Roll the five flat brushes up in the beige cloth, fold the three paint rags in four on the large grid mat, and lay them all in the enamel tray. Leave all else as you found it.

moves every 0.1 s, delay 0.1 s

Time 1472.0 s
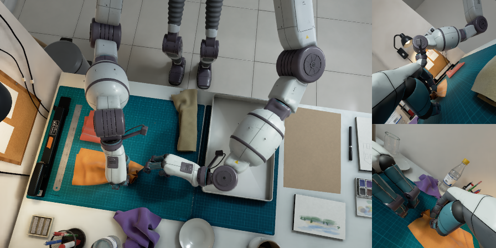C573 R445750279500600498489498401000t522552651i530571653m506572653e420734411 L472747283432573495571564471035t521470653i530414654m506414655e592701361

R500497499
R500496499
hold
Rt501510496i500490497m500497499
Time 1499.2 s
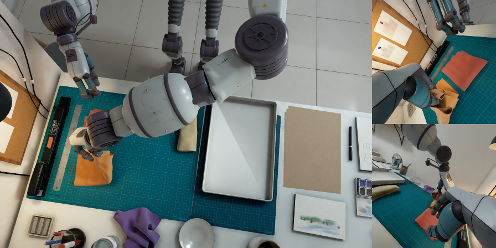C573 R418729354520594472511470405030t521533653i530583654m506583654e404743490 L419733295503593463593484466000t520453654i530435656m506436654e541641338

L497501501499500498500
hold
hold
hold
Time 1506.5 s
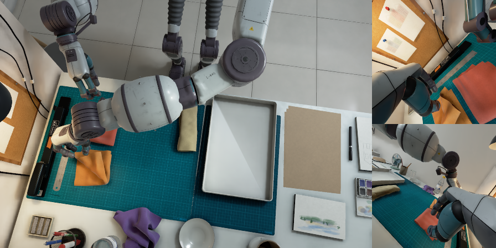C573 R418729354521594472511469405030t521533653i530583654m506583654e404743490 L405735298503595469599493489024t521464653i530420655m506420655e536670344

R500500498 L515495494502499505500
R500500498499501500500 L521494493502498506500t500501500
R501500497 L522494493502498506500i500499500m500499500
R500500498499501501500 L520495493502498506500t500501500e527503498
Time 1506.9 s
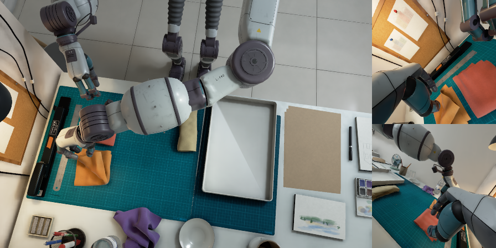C573 R418729353521593471511468406030t521533653i530583654m506583654e405744490 L410734296499595470600498490025t521465653i530419655m506419655e543671343

R499500498 L519495492502498506500
R499500498499501500500 L520495492502498505500t500501500i500499500m500499500
R500500498499501500500 L521495493502498505500
R500500498 L520494493502499506500t500502500i500499500m500499500
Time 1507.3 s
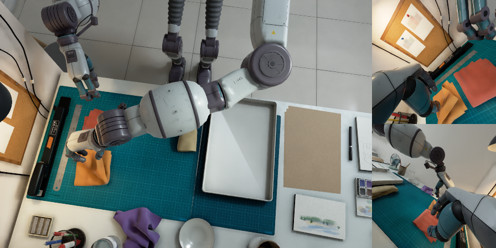C573 R417729352520593470510467406030t521533653i530583654m506583654e406744490 L418732293492596472600507493027t521466653i530418655m506418655e554673343

R500500497499501501500 L520495492502498506500
R498502491497501501500 L520497492502498506500
R496503485496502501500 L519497491502498506500
R495504482496502501500 L519499491502498506500
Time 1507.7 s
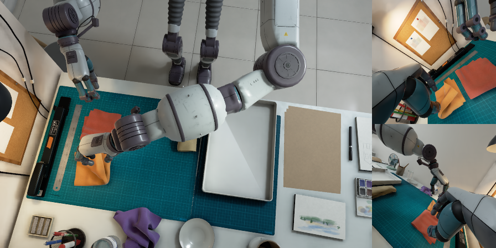C573 R417729350519593467509465407030t521533653i530583654m506583654e407745489 L426729290484595475599515496030t521467653i530417655m506417655e565676344

R496504482496503501500 L519499491501498506500
R495503483496503501500 L520500491501498505500
R495503483496503502500 L520499491502498505500e520505504
R495503482496503502500 L519499491502498506500e519505505
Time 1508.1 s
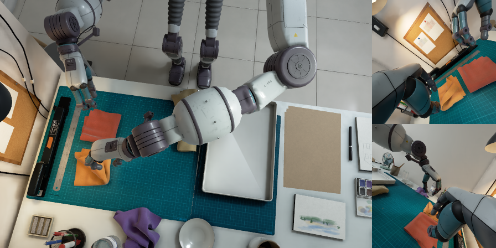C573 R415730342516591462506460408030t521533653i530583654m506583654e410746485 L434729286477594476597523500030t521468653i530417655m506417655e574679346

R495504482496503501500 L519499491501498506500
R495503482495502501500 L519499491501498506500
R495504482496502502500e510505490 L519499491501498506500
R495505480496503502500e511506487 L518500492501498506500
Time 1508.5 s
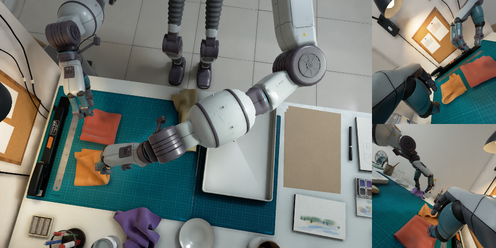C573 R413732335513589456504455411030t521533653i530583654m506583654e412748481 L441728283470593477595531503030t521468653i530417655m506417655e582682348

R494506478496503501500e511505485 L517501491501498505500
R494508477496503501500e509504485 L517504492501498505500
R493507476496503501500 L516501491500498506500
R494507476496503502500 L517502492500498506500
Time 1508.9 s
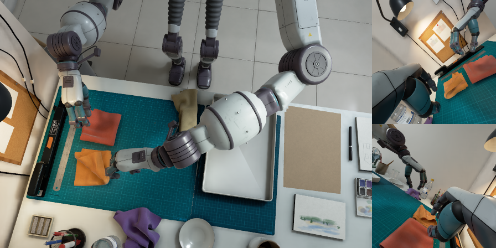C573 R411734327511587452502451413030t521533653i530583654m506583654e416750475 L447728280464591478592538506030t521468653i530417655m506417655e588686351

R494507477496503502500 L517502491500498505500
R494507477496503502500 L517502491501498505500
R493508477497503501500 L516503492501498505500
R493507476497503501500 L516502492500498506500
